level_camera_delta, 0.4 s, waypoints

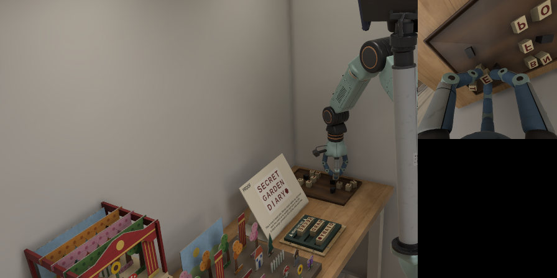R 412 881 1612, 0 100 0, 14 0 99, 18, tips 0 -18 146, 12 7 145, -16 10 146. Base. Camera 943, -4 39 92, 99 10 0

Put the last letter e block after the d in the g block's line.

R449493397499445500486t500503499i500500499m502495499
